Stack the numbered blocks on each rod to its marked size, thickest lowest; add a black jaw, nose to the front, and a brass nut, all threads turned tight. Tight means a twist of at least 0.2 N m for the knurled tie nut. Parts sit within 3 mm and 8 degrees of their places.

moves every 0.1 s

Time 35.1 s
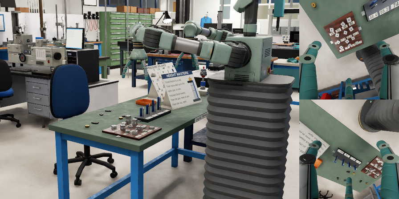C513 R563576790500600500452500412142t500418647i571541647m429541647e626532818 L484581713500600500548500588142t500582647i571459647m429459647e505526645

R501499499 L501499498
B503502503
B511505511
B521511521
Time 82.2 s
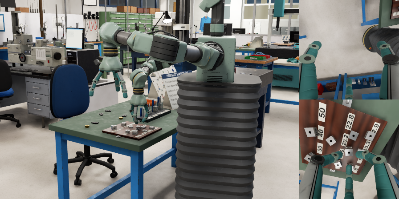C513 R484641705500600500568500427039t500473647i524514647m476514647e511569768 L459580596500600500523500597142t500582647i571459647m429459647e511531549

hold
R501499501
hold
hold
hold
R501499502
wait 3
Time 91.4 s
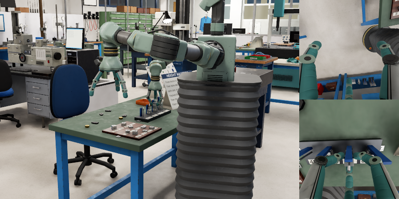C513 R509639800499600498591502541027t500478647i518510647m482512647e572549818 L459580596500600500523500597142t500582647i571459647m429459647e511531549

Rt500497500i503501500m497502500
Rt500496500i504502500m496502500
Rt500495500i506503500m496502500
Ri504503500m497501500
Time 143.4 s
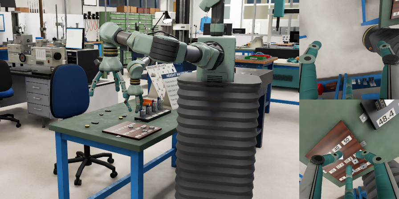C513 R479634731500600500597500477039t500472647i524514647m476514646e519554786 L459580596500600500523500597142t500582647i571459647m429459647e511532549

R500528497
R501522500500501501500
hold
R502505500
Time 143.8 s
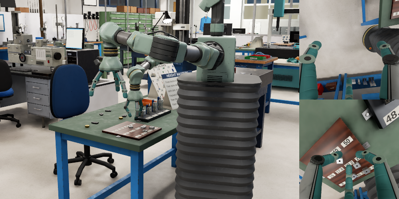C513 R479641730500600500597500476039t500472647i524514647m476514646e519559784 L459580596500600500523500597142t500582647i571459647m429459647e511532549

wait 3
R501499501
hold
Rt500497501i502502501m498502501
Rt500484504i513508504m486508504
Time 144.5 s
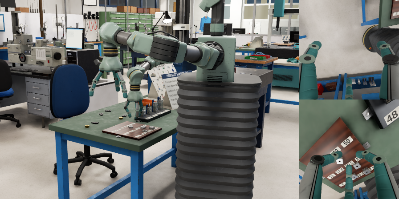C513 R479641730500600500597500476042t500470647i525514647m475515647e519560784 L459580596500600500523500597142t500582647i571459647m429459647e511532549

Rt500467504i530518504m470518504
Rt500458500i540523500m460523500
Rt500464496i535520496m466520496
Rt500478496i521512495m479512495
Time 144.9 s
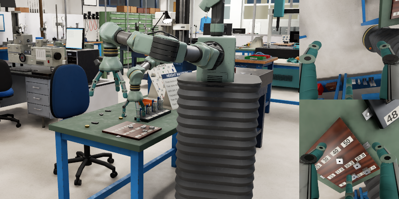C513 R479641730500600500597500476135t500425648i566538649m435538649e519560784 L459580596500600500523500597142t500582647i571459647m429459647e511532549

Rt500488497
hold
hold
Rt500500499
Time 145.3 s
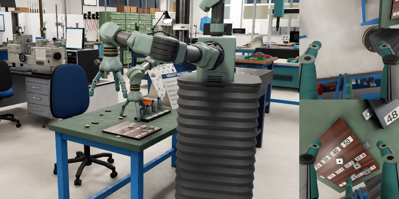C513 R479641730500600500597500476142t500417646i571541647m429541647e519560784 L459580596500600500523500597142t500582647i571459647m429459647e511532549

R500500497t500513500i493496500m507496500
R498502491i490494500m510494500
R494505483t500512500i490494500m510494500
R491508475t500507500i491495500m509495500
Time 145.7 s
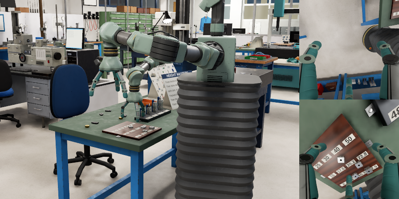C513 R478642727500600500597500476122t500431647i560535647m440535647e518560782 L459580596500600500523500597142t500582647i571459647m429459647e511532549

R489510471t500506500i491495500m510494500
R490512471t500505500i491495500m510494500
R492513476500499500500t500505500i491495500m509495500
R496513484t500506500i491495500m510494500
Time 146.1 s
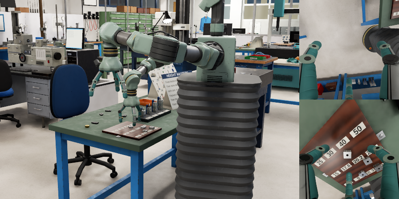C513 R474646718500600500597500477101t500438647i550529647m451528647e513564774 L459580596500600500523500597142t500582647i571459647m429459647e511532549

R498510492t500507500i491494500m510494500
Rt500508500i490494500m510494499
Rt500508500i490494496m510494494
R501500500t500508500i490494492m510494490
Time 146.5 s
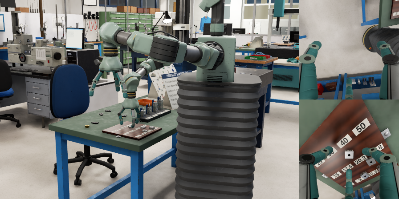C513 R474649717500600500597500477075t500448647i537521645m464521644e512566771 L459580596500600500523500597142t500582647i571459647m429459647e511532549

Rt500508500i490494488m511494487
Rt500511495i490494489m510494491
Rt500512491i492496493m504498495
Rt500512489i496498497m503498499
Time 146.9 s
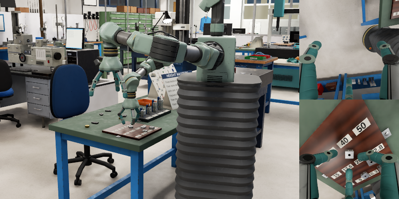C513 R474649716500600500597500477049t500462640i526515633m474515633e512566771 L459580596500600500523500597142t500582647i571459647m429459647e511532549

Rt500512490i497499499
Rt500507499i497498499m503498499
Rt500497503i499499500m501499500
Rt500498500
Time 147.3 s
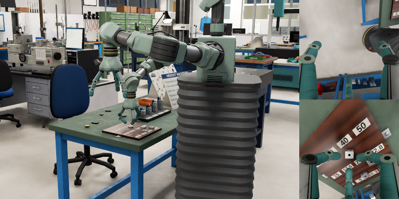C513 R474649716500600500597500477041t500469637i524514632m476514632e512566771 L459580596500600500523500597142t500582647i571459647m429459647e511532549

Rt500501496
Rt500504495
Rt500504498
Rt500499500i498499499m502499499
Rt500502500i500501500m500501500
hold
Ri501501500m499501500
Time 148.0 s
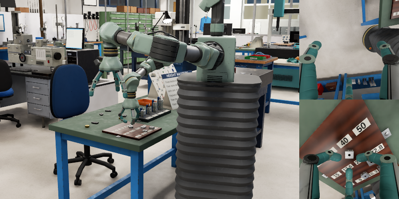C513 R474649716500600500597500477039t500472633i524514632m476514633e512566771 L459580596500600500523500597142t500582647i571459647m429459647e511532549

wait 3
R501504504
R501509506
R501514507
R501516505
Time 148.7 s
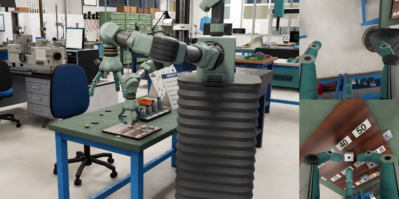C513 R474651717500600500597500477040t500472633i524514632m476514632e512568771 L459580596500600500523500597142t500582647i571459647m429459647e511532549

R501515503
R501513502
hold
R501503501
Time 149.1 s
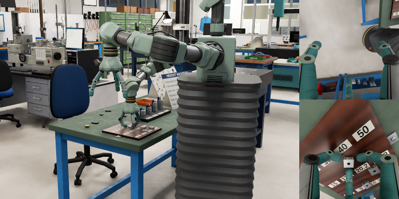C513 R473656718500600500597500477040t500472633i524514632m476514632e513570771 L459580596500600500523500597142t500582647i571459647m429459647e511532549

hold
Rt500504500i497498500m503498500
Rt500505500i496497500m504497500
hold
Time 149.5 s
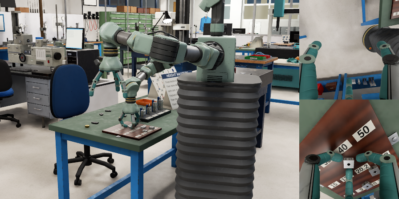C513 R473656718500600500597500477035t500476633i522513632m478513632e513571771 L459580596500600500523500597142t500582647i571459647m429459647e511532549

Rt500503500i496498500m504498500
Rt500503500i496498500m504498500
Ri496498500m504498500
Rt500498500i500499500m500500501
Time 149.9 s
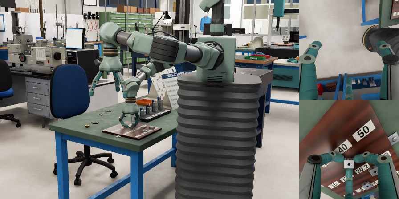C513 R473656718500600500597500477027t500478633i519511633m481511632e513571771 L459580596500600500523500597142t500582647i571459647m429459647e511532549

Rt500500498i498498498m502499498
Rt500502498i496498497m504498497
hold
Rt500503499
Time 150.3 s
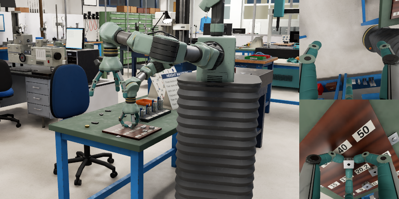C513 R473656718500600500597500477026t500478632i518510631m482510631e513571771 L459580596500600500523500597142t500582647i571459647m429459647e511532549

Ri497498499m502498499
Rt500502500i498498500m501499500
hold
hold
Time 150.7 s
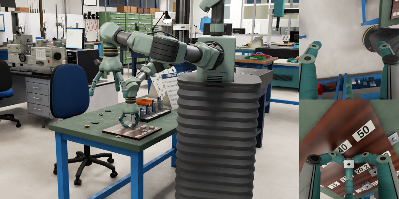C513 R473656718500600500597500477026t500478632i517510632m482510632e513571771 L459580596500600500523500597142t500582647i571459647m429459647e511532549

R501496500m502498499
R501492500
R501485500
R501478501
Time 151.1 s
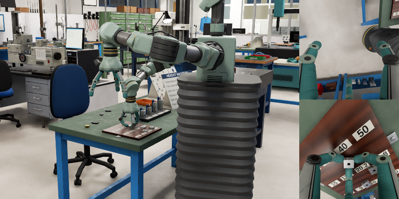C513 R473655718500600500597500477026t500478632i517510632m482510632e513570771 L459580596500600500523500597142t500582647i571459647m429459647e511532549

R501469501
R501461501
R502455502
R503453504
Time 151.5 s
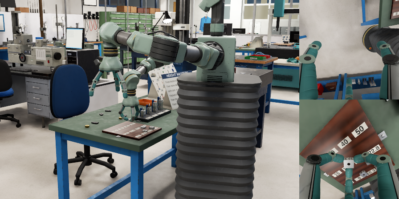C513 R473644718500600500597500477026t500478632i517510632m482510632e512563773 L459580596500600500523500597142t500582647i571459647m429459647e511532549

R505458510500497500500i499497498
R508466518500495500500
R513478531500491500500
R518487543500488499500
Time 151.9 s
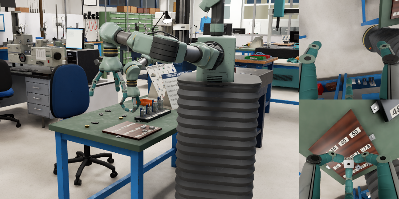C513 R475633722500600500598500480026t500478633i518510632m482510632e514554779 L459580596500600500523500597142t500582647i571459647m429459647e511532549

R522494553500484499500
R524497560500482500500
R526498564500481500500
R527498565500481500500
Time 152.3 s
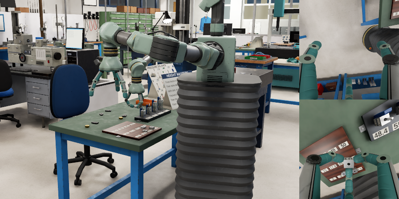C513 R481631738500600500600500497026t500478633i518510632m482510632e525551793 L459580596500600500523500597142t500582647i571459647m429459647e511532549

R527498565500481500500
R527498565500481499500
R527499565500481499500
R526499563500481500500
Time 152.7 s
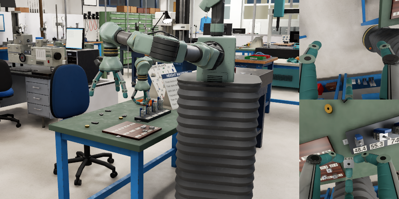C513 R490631762500600500598500521026t500478633i518510632m482510632e541548805 L459580596500600500523500597142t500582647i571459647m429459647e511532549

R524499559500482500500
R522499553500484500500
R519501545500487500500e529494514
R515503536500489500500
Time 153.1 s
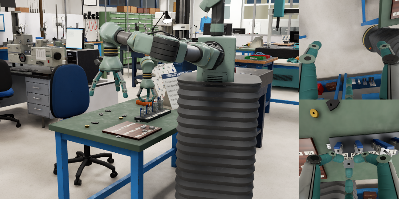C513 R497631779500600500592500539026t500478633i518510632m482510632e554546812 L459580596500600500523500597142t500582647i571459647m429459647e511532549

R511507525t500503498i499498499m500499499
R507509515501495500500
R504507507
hold
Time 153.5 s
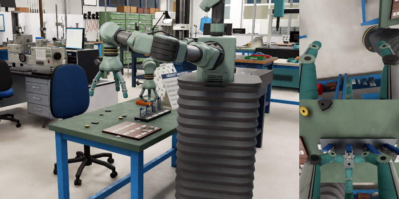C513 R500634786500600500589500545026t500478632i518510632m482510632e558546814 L459580596500600500523500597142t500582647i571459647m429459647e511532549

hold
hold
R501499500i498498499m501498500
hold
R501500500499502500500m502498500
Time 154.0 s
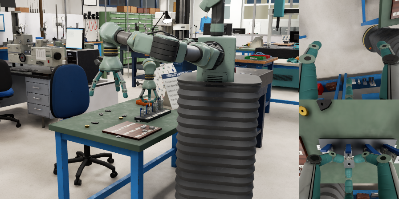C513 R500634786500600501589499545026t500478632i518510632m482509632e558546814 L459580596500600500523500597142t500582647i571459647m429459647e511532549

R501502499499504500500i497497499
R501504498499505500500m502499499
R501505498
R500506499
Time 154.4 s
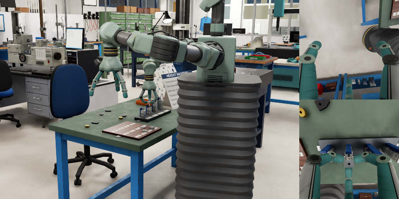C513 R500636786501600499591500542025t500478632i518510632m482509632e558547814 L459580596500600500523500597142t500582647i571459647m429459647e511532549

R500506500500501500500
R501504500
hold
hold
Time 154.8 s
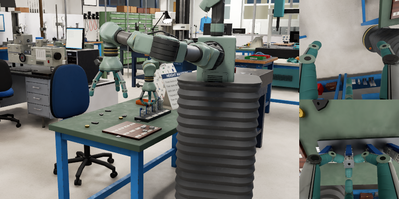C513 R500637786501600499591500541025t500478632i518510632m482509632e557548813 L459580596500600500523500597142t500582647i571459647m429459647e511532549

R501500500
hold
hold
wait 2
R501503500i497497498
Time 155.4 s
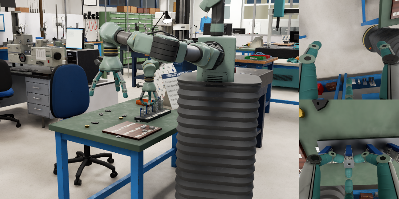C513 R500638786501600499591500541025t500478632i518510632m482509632e557548813 L459580596500600500523500597142t500582647i571459647m429459647e511532549

R501508500m502498499
R501511500i497496498
R501511500
R501509500
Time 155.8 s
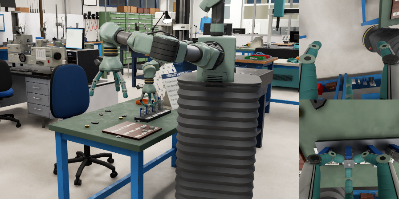C513 R500641786501600499591500541025t500478632i518509632m482509632e557550813 L459580596500600500523500597142t500582647i571459647m429459647e511532549

R501508500i498497498m502499499
Rt500501500i499499500m501500500
Rt500499500i501501500m499500500
Rt500498500i502501500m498501500
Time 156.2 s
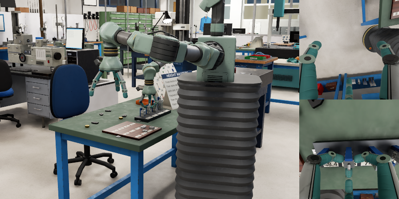C513 R500643786501600500591500541027t500477632i518510633m482510632e556551813 L459580596500600500523500597142t500582647i571459647m429459647e511532549

Rt500496500i503502500m497502500
Rt500495500i504502500m496502500
Ri505503500m496503500
hold
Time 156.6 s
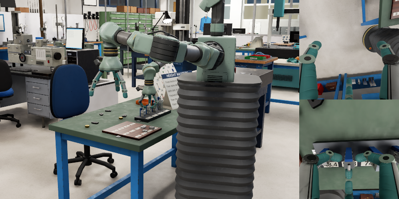C513 R500643786501600499591500541037t500473632i523513632m478512632e556551813 L459580596500600500523500597142t500582647i571459647m429459647e511532549

Rm498502500
hold
R501497500
R501491500
R501483499
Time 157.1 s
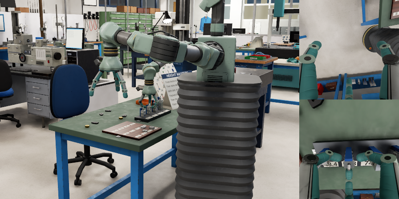C513 R500643786501600499591500541040t500472632i524514632m476513632e556551813 L459580596500600500523500597142t500582647i571459647m429459647e511532549

R501474497
R501468494
R502472486
R503479477501500500500
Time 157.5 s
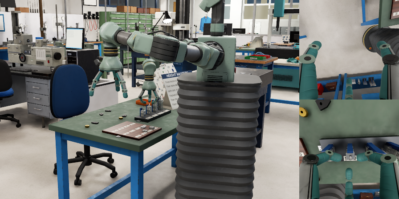C513 R500634784500600499591500541040t500472632i524514632m476514632e558547814 L459580596500600500523500597142t500582647i571459647m429459647e511532549

R503491464
R504500453
R504507443500499500500
R505511437e462509481
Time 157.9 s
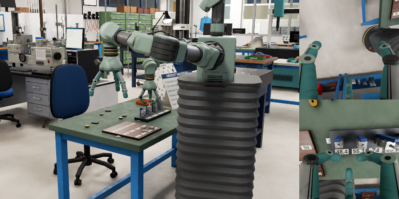C513 R501633771501600500591499541040t500472632i524514632m476514632e552547811 L459580596500600500523500597142t500582647i571459647m429459647e511532549

R505512433
R506513431499499500500
R506513430
R506513430500499501500
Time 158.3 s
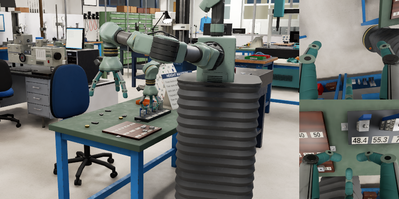C513 R502638749501600500591499542040t500472632i524514632m476514632e538551803 L459580596500600500523500597142t500582647i571459647m429459647e511532549

R506513431500499501500
R506512433
R505511437499499500500
R505510443
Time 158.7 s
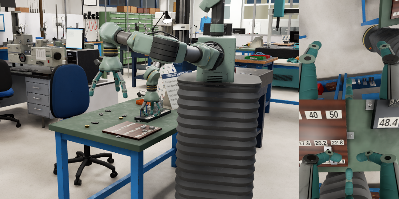C513 R503642727500600501590500543040t500472632i524514632m476514632e524558790 L459580596500600500523500597142t500582647i571459647m429459647e511532549

R505511452499499500500
R504511462
R503512474
R502511485
